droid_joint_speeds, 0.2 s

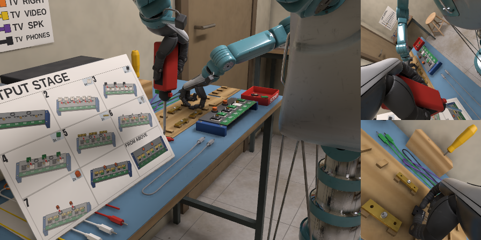R joints 63 19 -89 79 23 -59 73, 553 -59 6, 2 0 -100, 99 10 2, 7, tips 18 31 107, 18 61 108, 7 44 68. L joints 43 101 -42 133 118 -50 -58, 327 303 247, 17 3 -99, -18 98 0, 35, tips 2 -13 123, 22 -61 125, 3 -66 126. Torso joints 342. Base. Camera -214 893 453, 61 -70 -37, -76 -65 -1

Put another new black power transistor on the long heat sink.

[0.05, 0.03, 0.04, 0.11, 0.05, -0.10, -0.03, 1.00, 0.001, 0.005, 0.001, 0.000, 0.000, 0.000, 0.000, 0.000, -0.005, 0.00, 0.00, 0.00, 0.00, 0.00, 0.00, 0.00, 0.79, 0.000, 0.000, 0.000, 0.000, 0.000, 0.000, 0.000, 0.000, 0.000, 0.000, 0.000, 0.000, 0.00]
